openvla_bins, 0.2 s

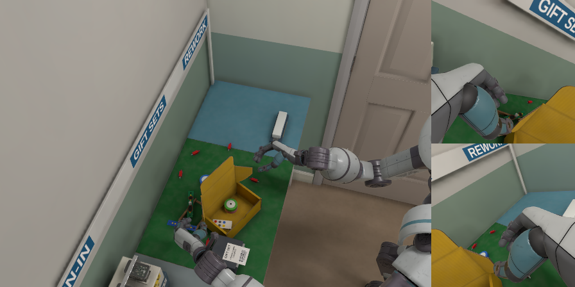R 182 82 1824, -77 54 35, -23 -74 63, 33, tips 21 31 153, 30 85 154, 6 85 154. L -78 304 1661, 23 -29 93, 97 14 -19, 34, tips 22 -30 153, 29 -85 155, 6 -85 154. Camera 1686, -5 -61 -79

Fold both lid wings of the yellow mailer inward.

128 130 124 129 132 133 73 128 128 128 128 128 128 128 128 128 128 128 128 128 128 128 74 128 128 128 128 128 128 128 128 128
